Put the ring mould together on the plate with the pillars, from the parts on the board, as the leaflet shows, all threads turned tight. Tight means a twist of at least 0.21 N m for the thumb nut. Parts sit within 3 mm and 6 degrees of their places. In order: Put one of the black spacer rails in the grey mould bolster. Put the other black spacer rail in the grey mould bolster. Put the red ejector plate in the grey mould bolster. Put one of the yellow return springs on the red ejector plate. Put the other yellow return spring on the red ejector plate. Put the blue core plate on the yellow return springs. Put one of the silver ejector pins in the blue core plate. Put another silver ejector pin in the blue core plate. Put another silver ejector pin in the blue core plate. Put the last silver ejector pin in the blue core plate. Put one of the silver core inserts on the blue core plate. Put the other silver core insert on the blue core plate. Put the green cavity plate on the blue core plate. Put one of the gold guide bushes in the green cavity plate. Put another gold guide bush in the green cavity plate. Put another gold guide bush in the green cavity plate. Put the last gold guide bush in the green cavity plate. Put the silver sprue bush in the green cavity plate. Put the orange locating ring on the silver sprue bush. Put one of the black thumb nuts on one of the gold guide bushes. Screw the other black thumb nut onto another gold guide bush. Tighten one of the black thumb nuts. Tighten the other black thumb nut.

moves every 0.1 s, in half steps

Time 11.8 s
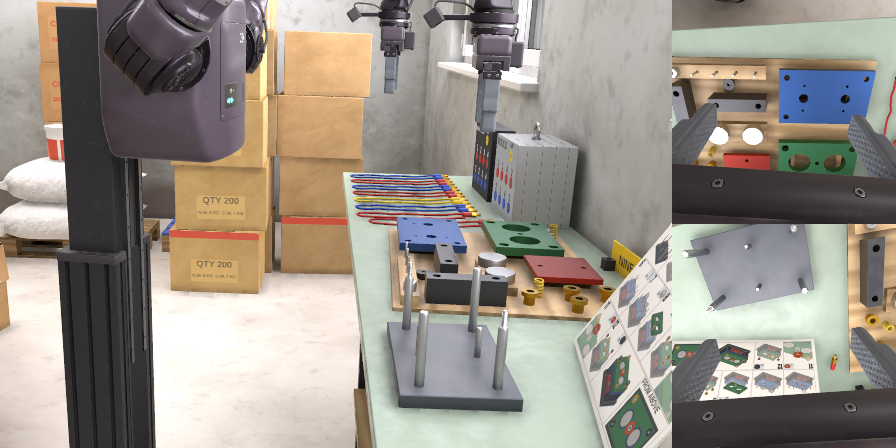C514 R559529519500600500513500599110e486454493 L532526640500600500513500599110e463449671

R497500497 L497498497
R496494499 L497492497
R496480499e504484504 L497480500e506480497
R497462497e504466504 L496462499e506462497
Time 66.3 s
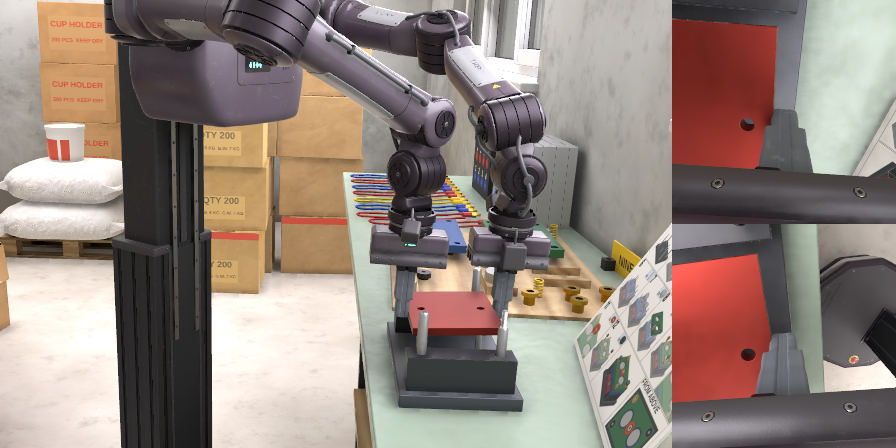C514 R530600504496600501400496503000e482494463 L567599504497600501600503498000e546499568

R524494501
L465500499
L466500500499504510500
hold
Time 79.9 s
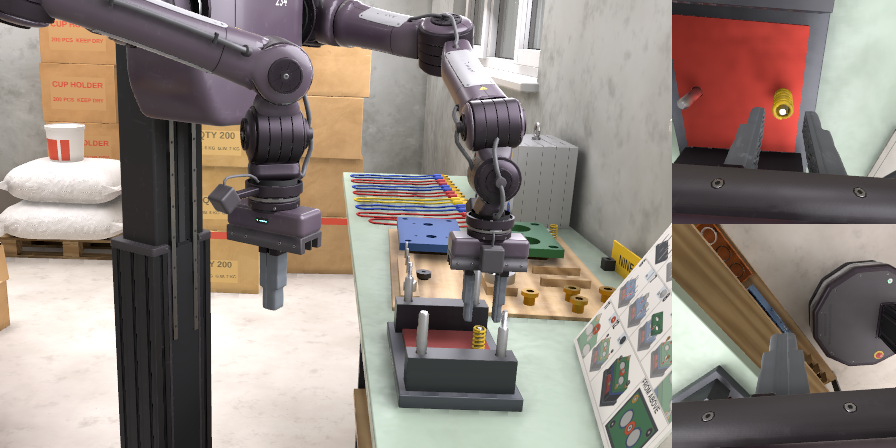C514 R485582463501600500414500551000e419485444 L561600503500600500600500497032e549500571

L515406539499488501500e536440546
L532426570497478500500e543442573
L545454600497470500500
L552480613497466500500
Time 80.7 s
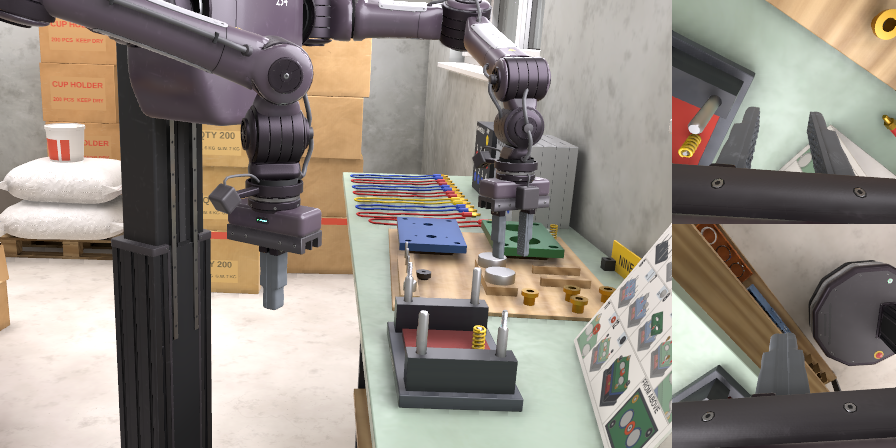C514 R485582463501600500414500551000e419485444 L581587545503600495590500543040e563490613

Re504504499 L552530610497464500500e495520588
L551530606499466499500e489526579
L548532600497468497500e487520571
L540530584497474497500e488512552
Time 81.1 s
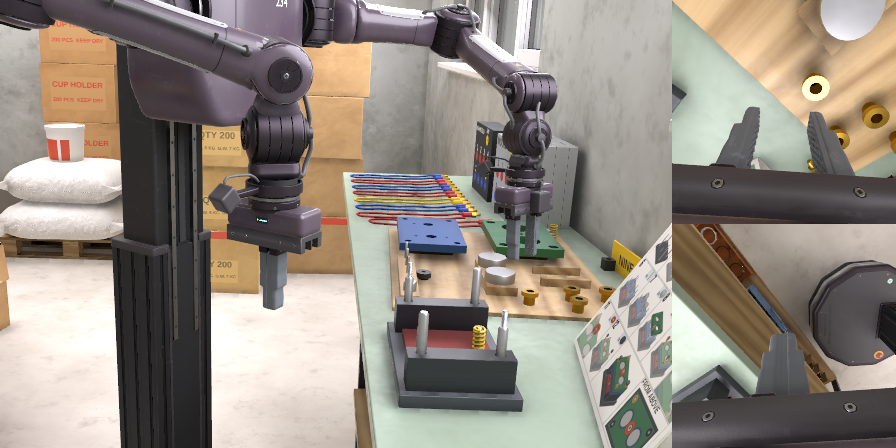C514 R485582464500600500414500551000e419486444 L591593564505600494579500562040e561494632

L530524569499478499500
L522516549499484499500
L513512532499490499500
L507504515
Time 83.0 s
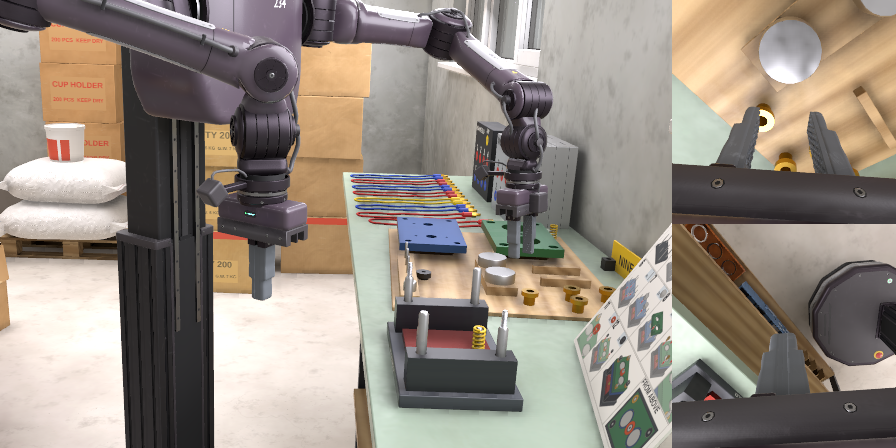C514 R480582475501600500416500554000e413486458 L595598584506600493572500569040e560496649

B466545479
B463549477
B462552476
B461553476
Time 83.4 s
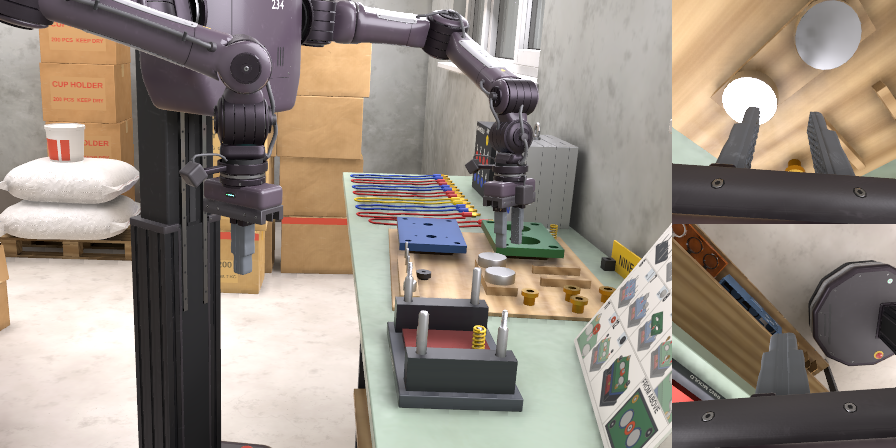C514 R470582500501600500420500560000e403486487 L592598600506600493577500564040e562496667

B462552476
L500500503 B463549477
B466545479
B470540481
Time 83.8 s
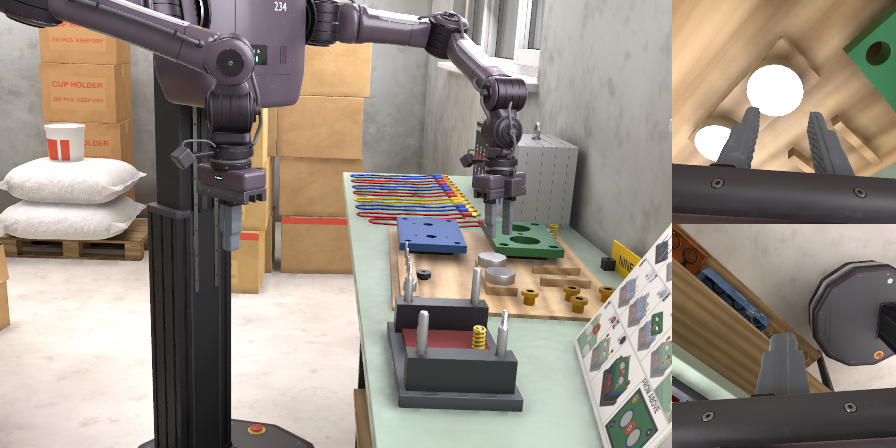C514 R463582526500600500424501565000e394486517 L592598617505600492581501558040e566496685

B475534484
B481526488
B487517492
B493508496
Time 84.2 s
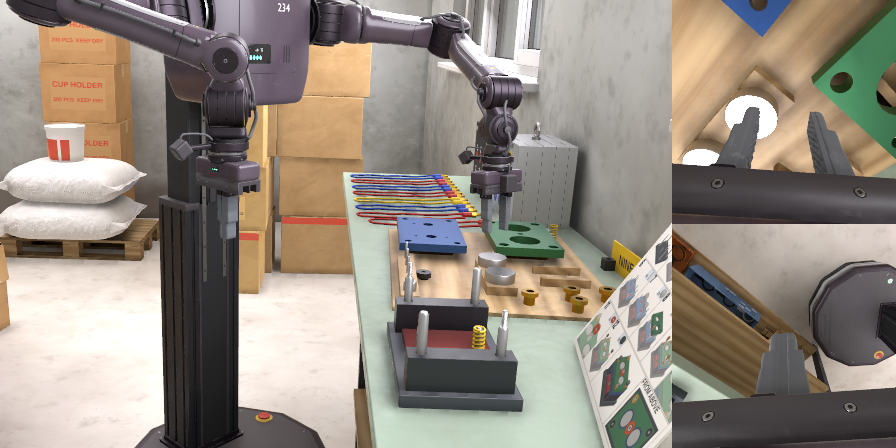C514 R460582540500600500427501568000e391486534 L592598626505600492583501555040e569496695

hold
hold
hold
hold
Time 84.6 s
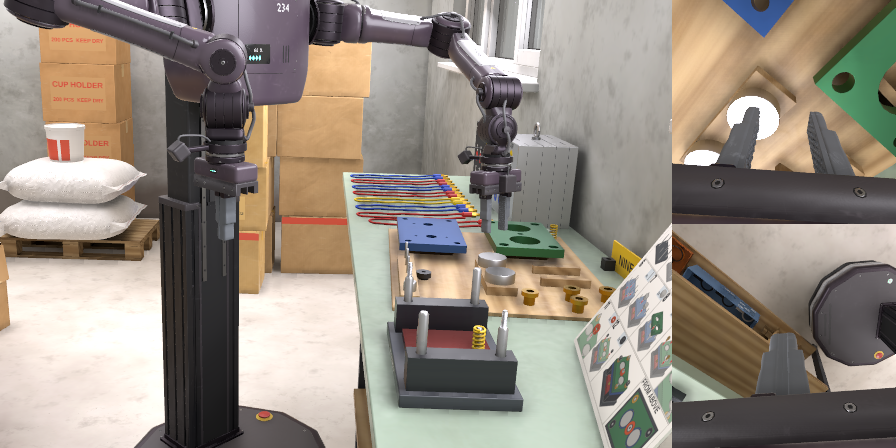C514 R459582539500600500427500568000e390486535 L592598625505600492584500555040e569496695

hold
L523502534499488499500
L550506563499476499500
L569508587496468499500
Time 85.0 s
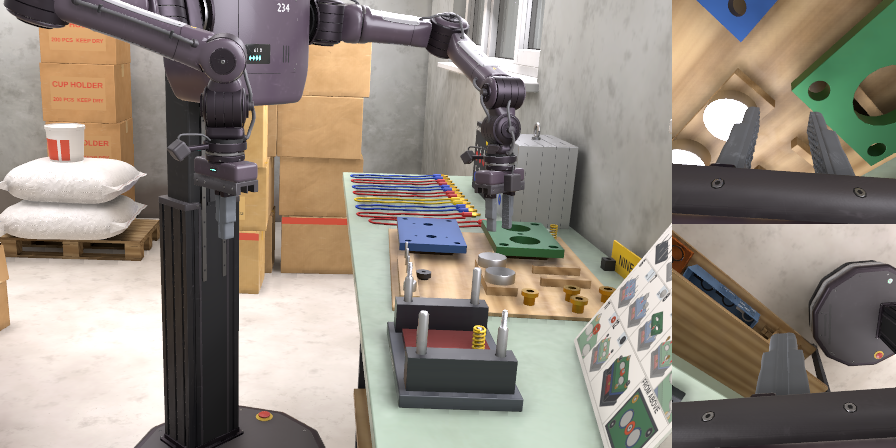C514 R459582540501600500427500568000e390486535 L597599633506600492578500562040e568496700

L577508598496464499500
L583510607497462497500e490500538
L585510605497462497500e490502530
L583508604499462496500e493502518
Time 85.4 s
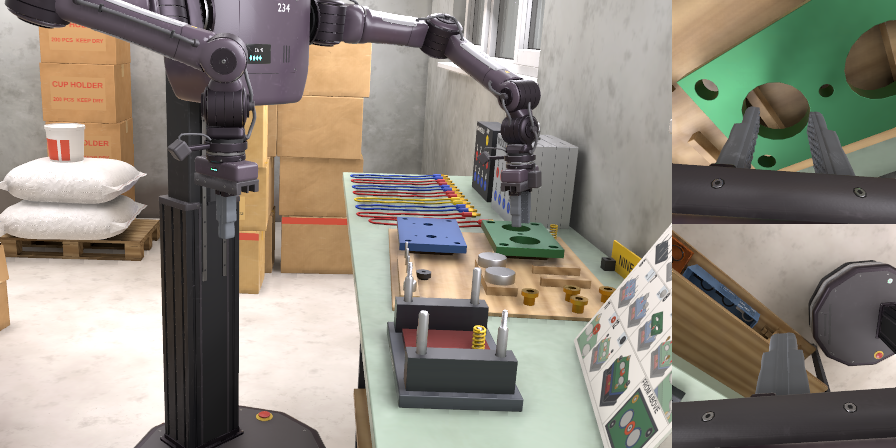C514 R459582540500600500427500568000e390486535 L613601652509599492561501579040e565497710

L580510604499460496500
L580508601499460496500
L577510598499464496500
L564506583499470496500
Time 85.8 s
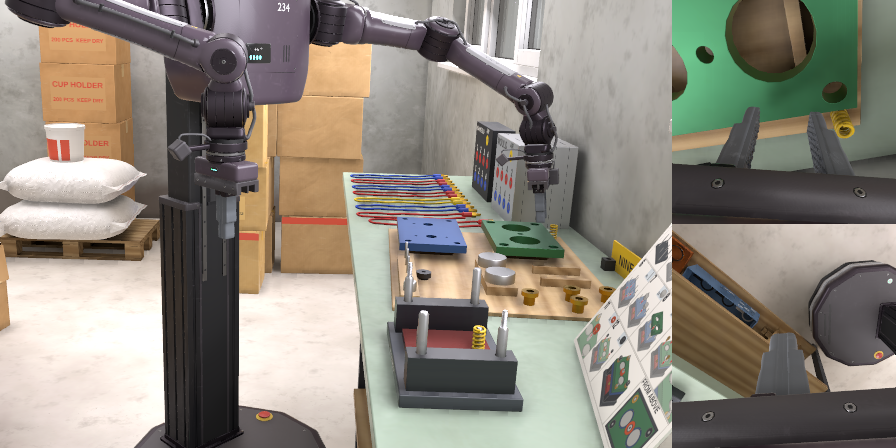C514 R459582540500600500427500568000e390486535 L634603677514599494532501595040e565499711

L552504567500474497500
L537502548500482497500
L523500531500488497500
L510498515
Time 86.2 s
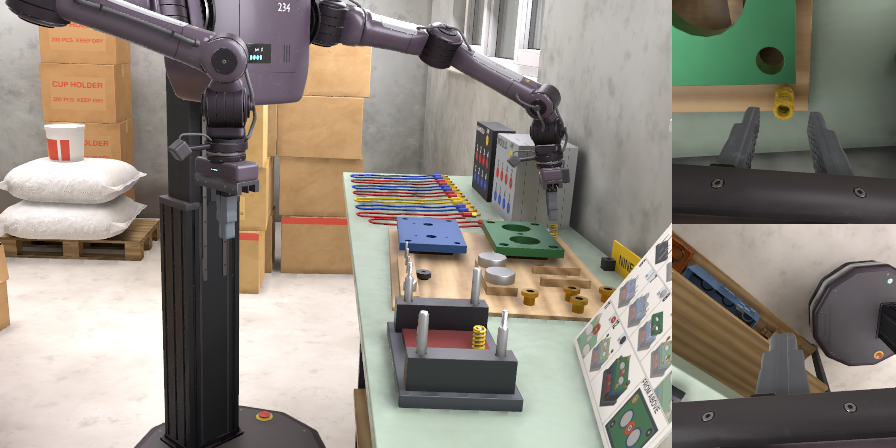C514 R459582540500600500427500568000e390486535 L643605688516599496517501598040e566502707

hold
hold
hold
hold
L496496499
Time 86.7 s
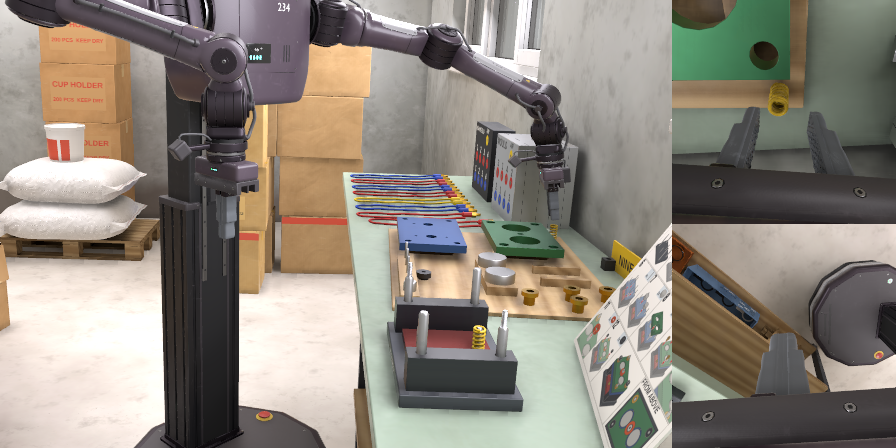C514 R459582540500600500427500568000e390486535 L644605689517598496517501599040e566503707

L494496497
hold
hold
hold
L499520496
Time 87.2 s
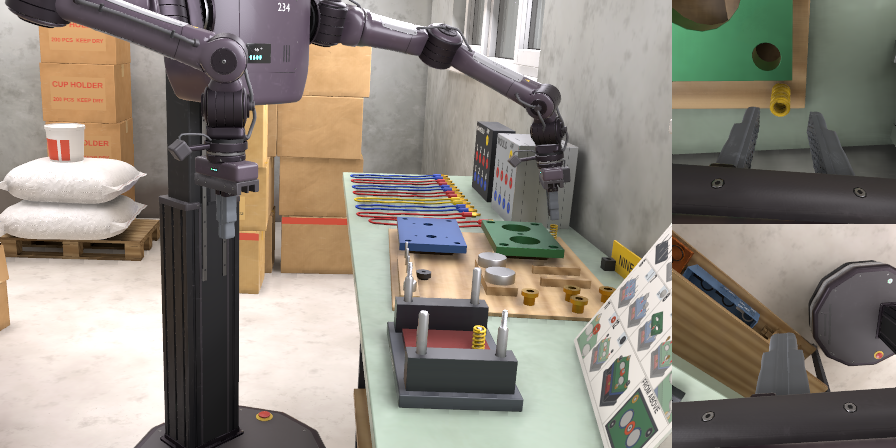C514 R459582540500600500427500568000e390486535 L643605688517598496517501599040e566502707

L499538493
L500538492
L500526497
L499512499501500499500
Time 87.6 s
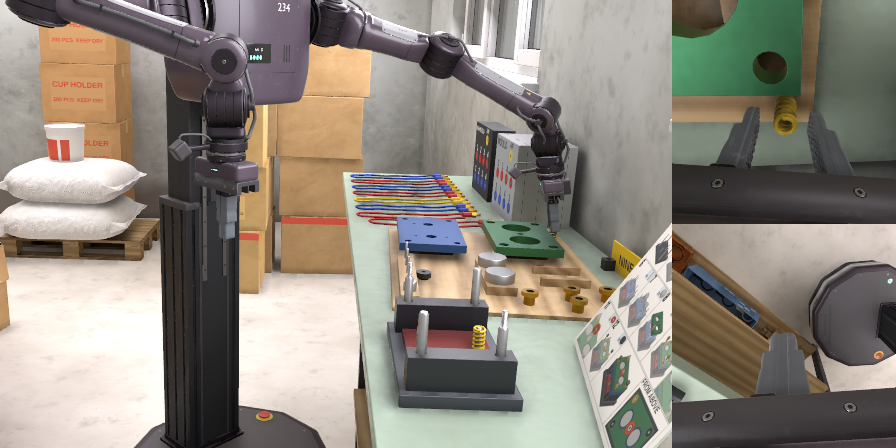C514 R459582540500600500427500568000e390486535 L644613687517599496517501599040e566508701

hold
hold
L496496501500500500470
L496498501
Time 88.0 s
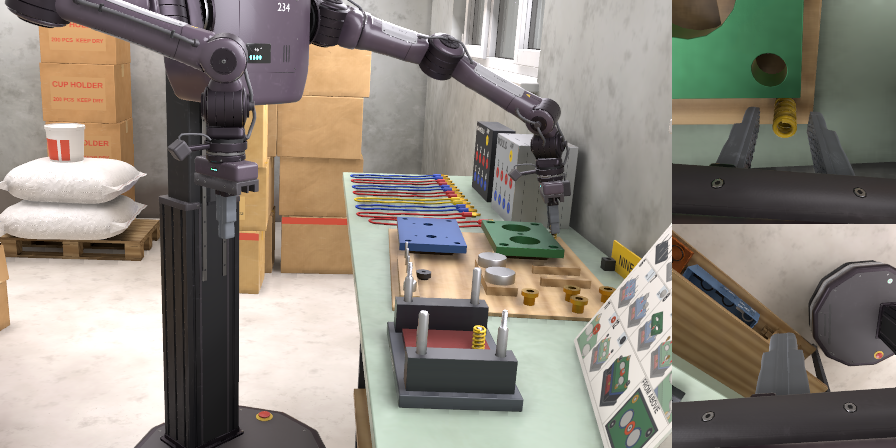C514 R459582540500600500427500568000e390486535 L644613687517598497517501599040e566508700

hold
hold
hold
hold
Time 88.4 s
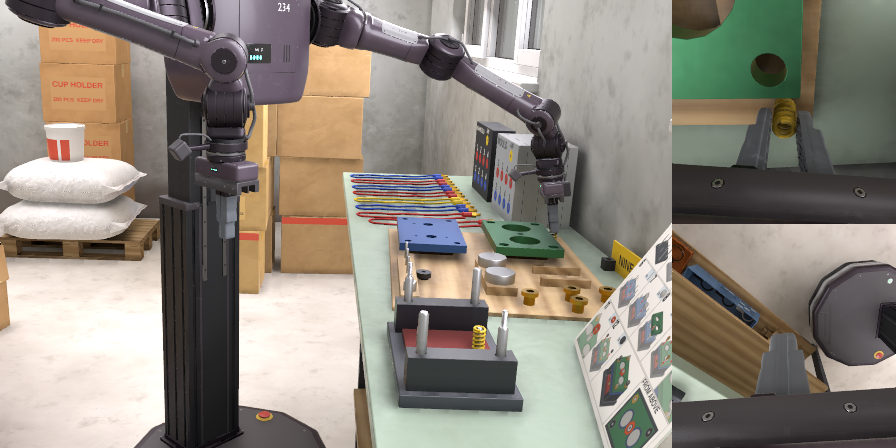C514 R459582540500600500427500568000e390486535 L644613687517598497517501599018e566509700

hold
hold
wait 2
L497464500
L496430499e503452534
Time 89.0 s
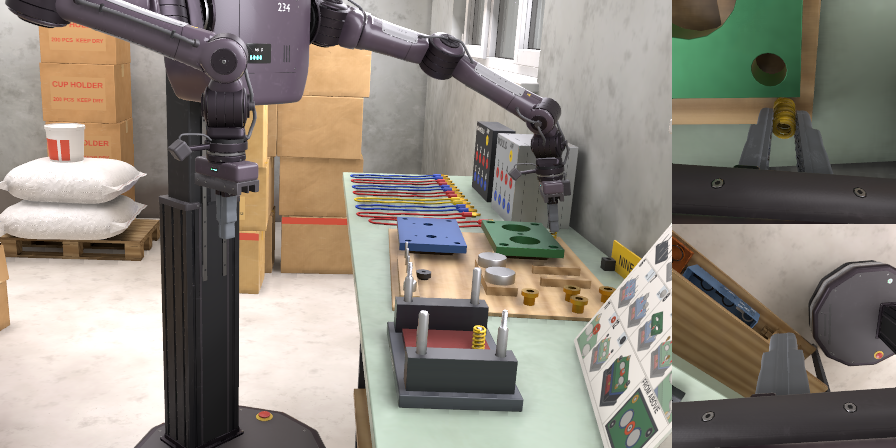C514 R459582540500600500427500568000e390486535 L644611687517598497517500599018e566507702

L489418494e500446540
L479428485500504500500
L460450461500512500500
L441474437500518500500
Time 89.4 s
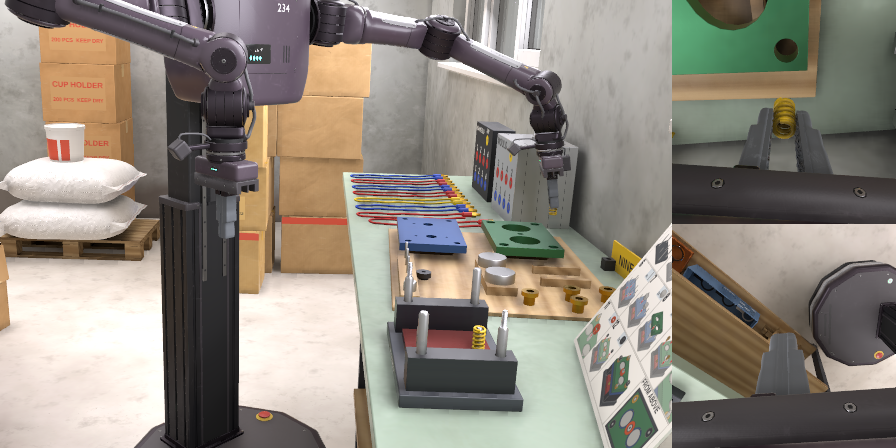C514 R459582540500600500427500568000e390486535 L642597685517598496519501598018e565497712

L433492426500520500500
L433504426500522500500
L439512434499520501500
L449512444499516501500e504500490
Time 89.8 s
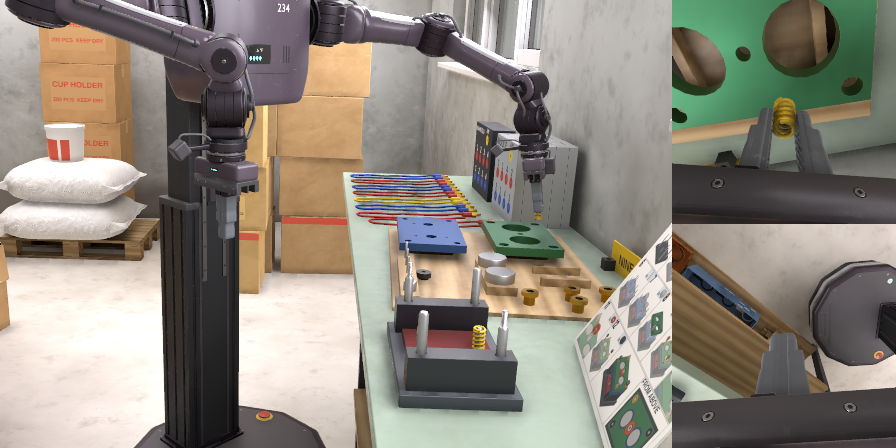C514 R459582540500600500427500568000e390486535 L626596667516598493536500593018e563496716

L461510459500512500500e506496486
L474506475500508500500
L486504489
L493502496
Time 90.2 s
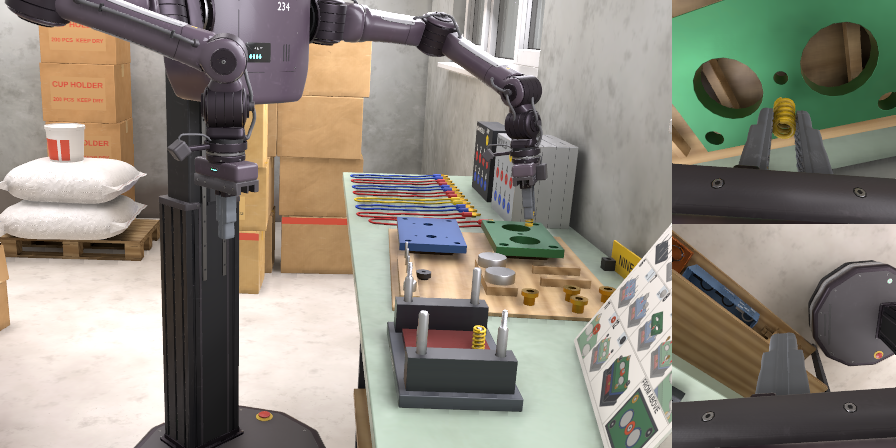C514 R459582540500600500427500568000e390485535 L620599661516598492541500591018e564496715

hold
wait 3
L499498501
L500498503
hold
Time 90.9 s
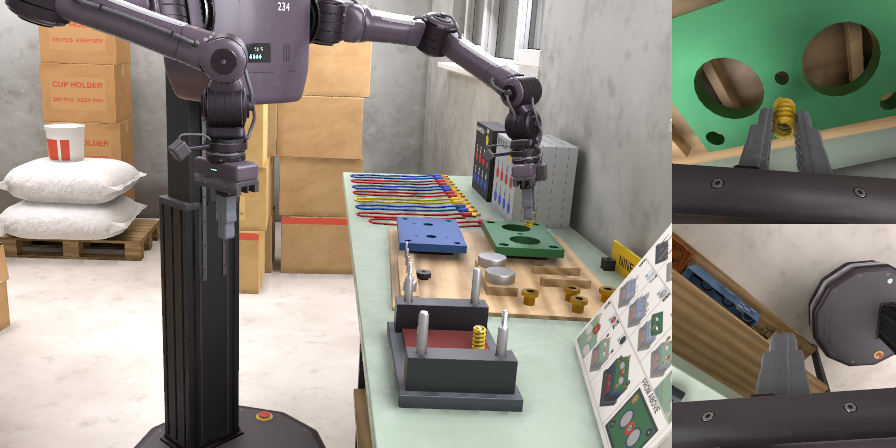C514 R459582540500600500427500568000e390485535 L620599661516598492541501591018e564496715

hold
hold
B501497501
B504492502
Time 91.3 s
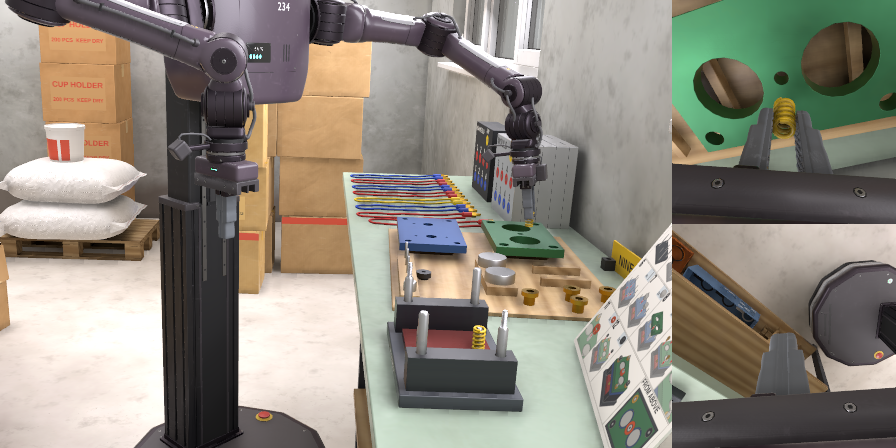C514 R459582540500600500427500568000e390485534 L620599661515598492541501591018e564496715

B508483505
B512474508
B516466511
B519459513
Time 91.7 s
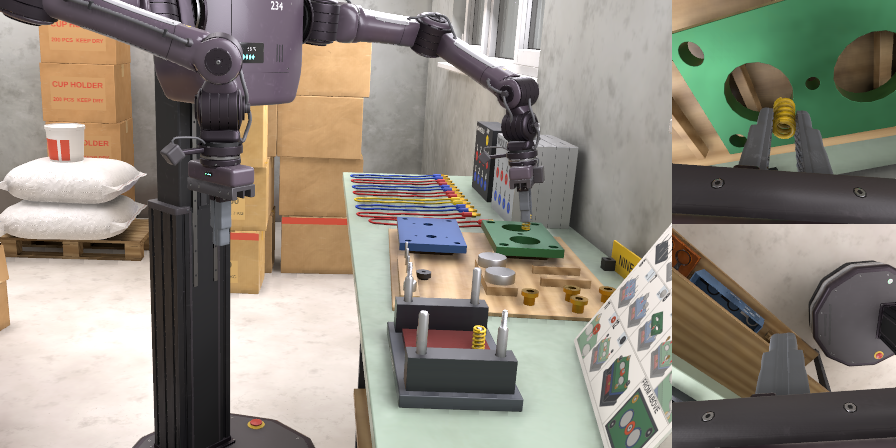C514 R458582527500600500425500566000e390486523 L616599653516598493539501592018e559496706

B522452515
B525447516
B527444518
B528441519
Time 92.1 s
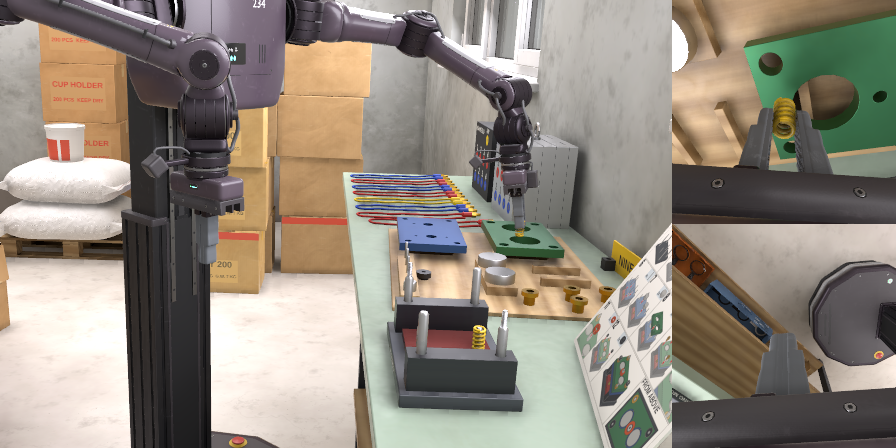C514 R457582503500600500422500562000e389486496 L608599637516598493534501594018e549496688

B528439519
B529439519
B529440519
B528442519
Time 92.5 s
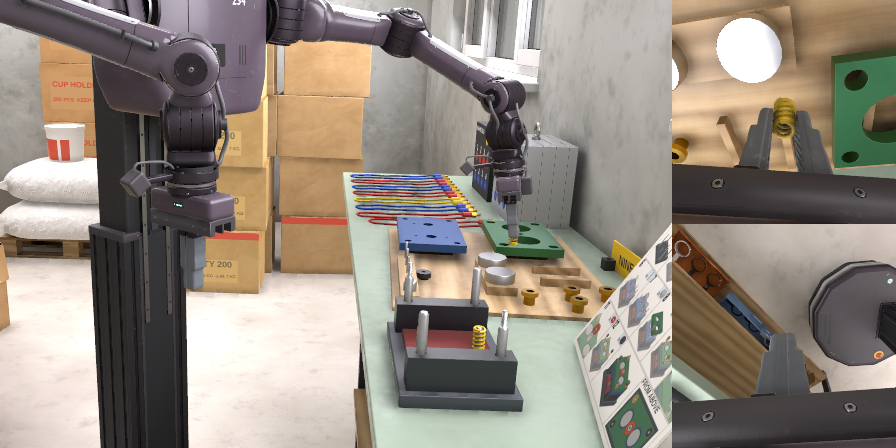C514 R457582479500600500418500558000e390485465 L601598620517598494529501596018e538496666

B526445518
B524449516
B521455514
B517462512
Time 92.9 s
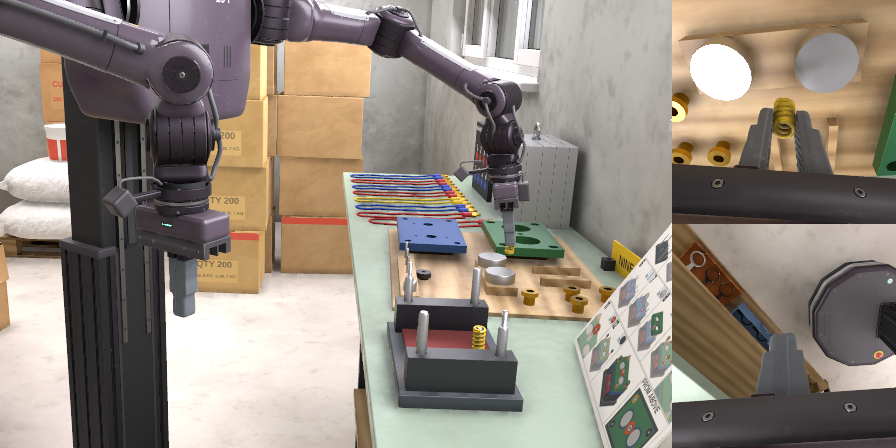C514 R459582454501600500415500553000e392486439 L595598602517598496524500597018e530496647

B514470510
B511477507
L500500506 B507486504
hold
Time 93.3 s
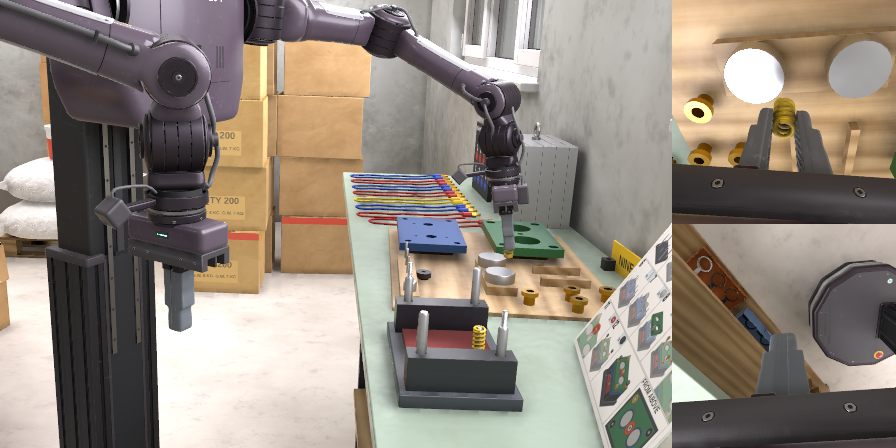C514 R460582445500600500414500552000e394485426 L593598596517598496522500598018e527496638

hold
hold
hold
hold
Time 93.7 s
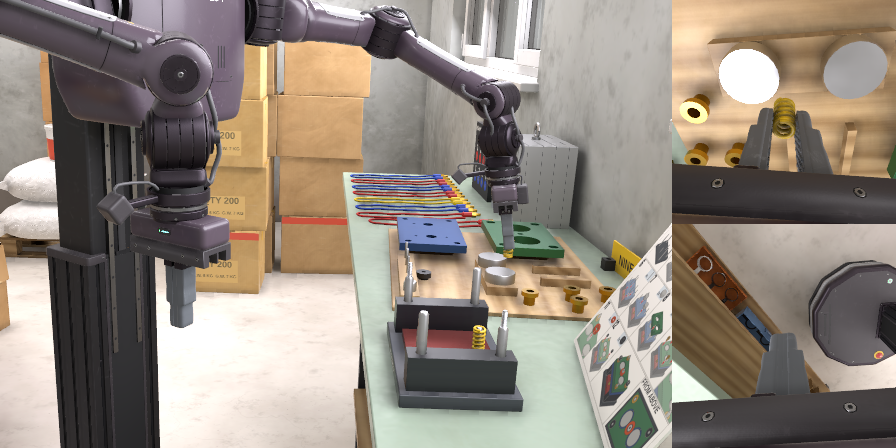C514 R460582446500600500414501552000e394485426 L593599597517598495522501598018e527496638

hold
hold
hold
hold
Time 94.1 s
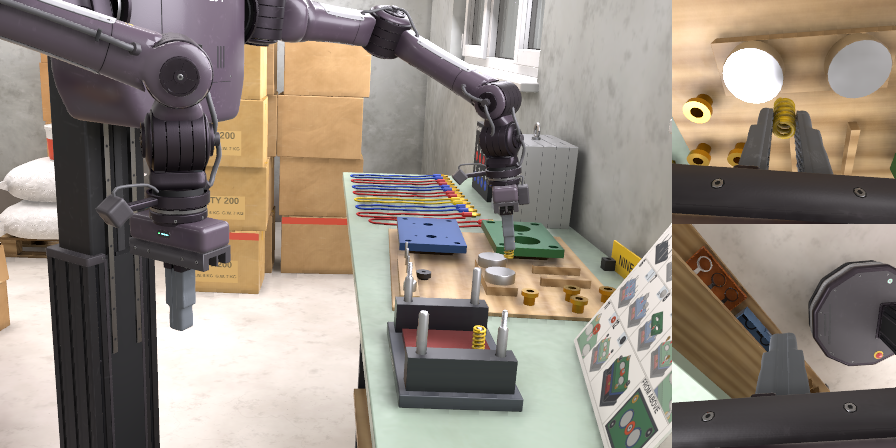C514 R460582446500600500414500552000e394486426 L593599597517598496522501598018e527496638

hold
L483482475500506500500
L465468444500514500500
L451464418500520500500
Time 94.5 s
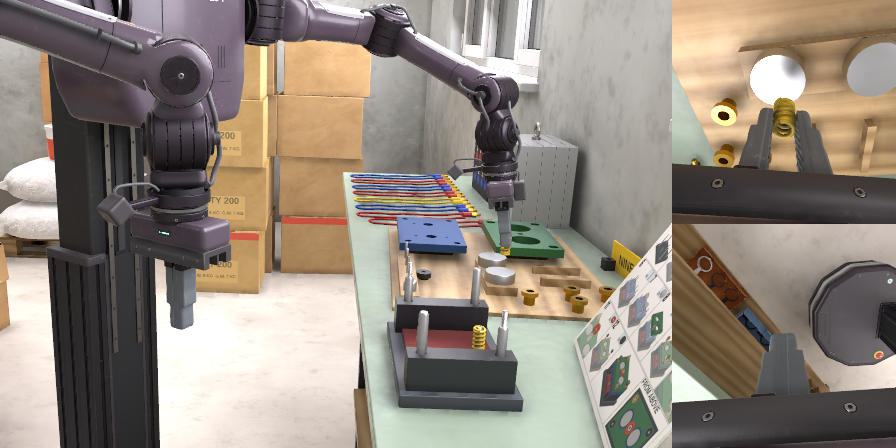C514 R460582446500600500414500552000e394485426 L589594589517598494529501596018e527495638

L440468404500522500500
L437470396500524500500
L437474396500526500500e524492462
L437478396500526500500e528490452
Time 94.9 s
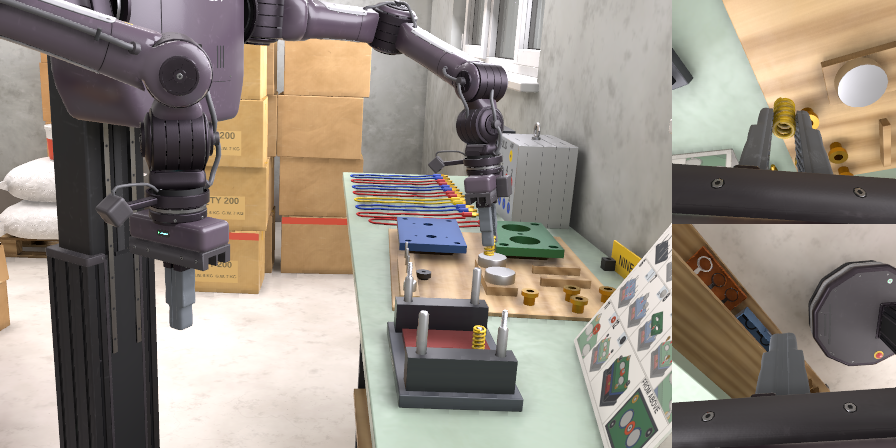C514 R460582446500600500414500552000e394485426 L575589566516598492546500589018e529494634

L437482396500526500500
L434484396500526500500
L434484396500524500500
L435488395500524500500e527498421
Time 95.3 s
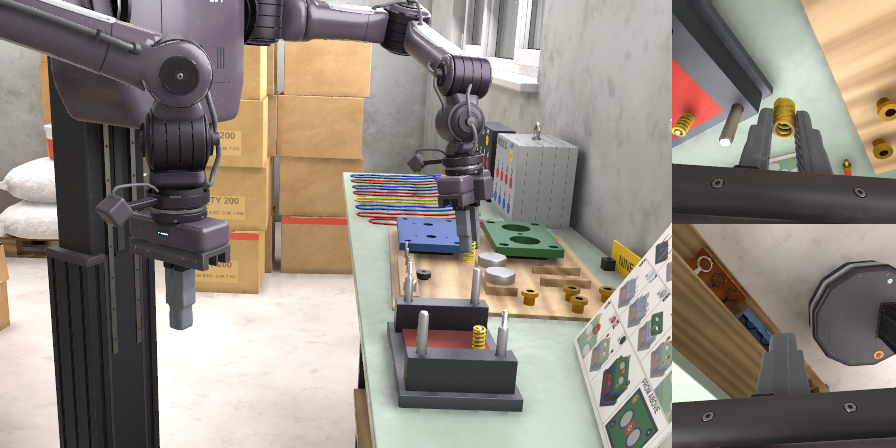C514 R460582445500600500414500552000e394486426 L563586546514598489560500580018e535493621

L435492395499526501500
L437496396499526501500
L435502397500526500500
L438508400499524499500e506510405
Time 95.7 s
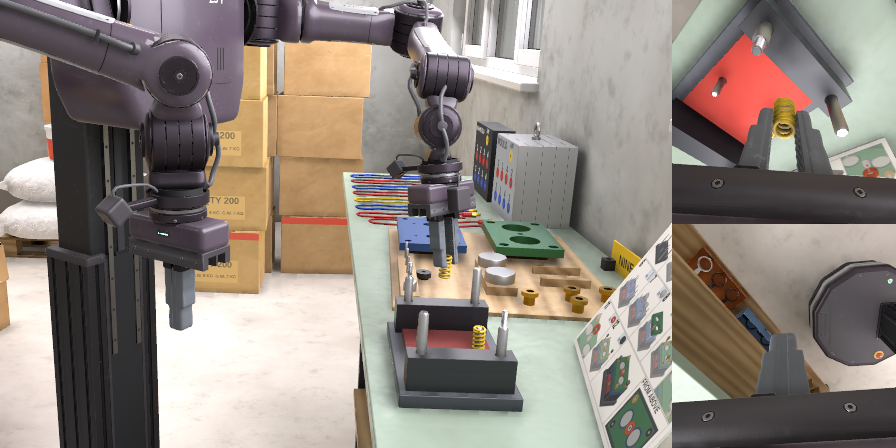C514 R460582445500600500414500552000e393486426 L547585520511598487576500564018e539494602

L444514409497522500500e499510407
L453526428499518501500
L464534448500514500500
L480532469499508499500
